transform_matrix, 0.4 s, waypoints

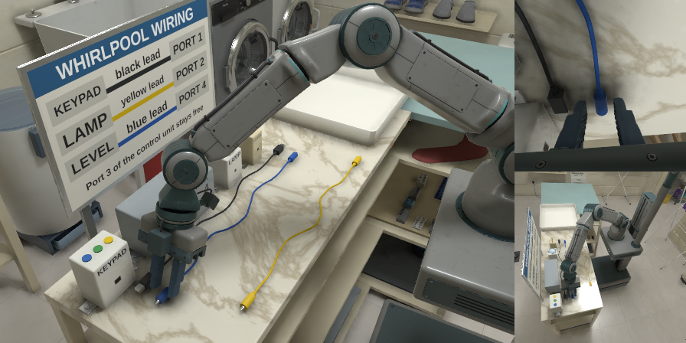R 558 459 26, 2 39 -92, -100 6 1, 29. Base. Camera 173 844 665, 37 -71 -60, -89 -46 0
matrix: -0.060 -0.998 0.017 0.558 -0.917 0.062 0.393 0.459 -0.394 0.008 -0.919 0.026; gripper: 0.029
base: 0.000 0.000 0.000

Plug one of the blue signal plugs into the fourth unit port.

matrix: -0.057 -0.998 0.024 0.559 -0.916 0.062 0.397 0.462 -0.398 0.001 -0.918 0.017
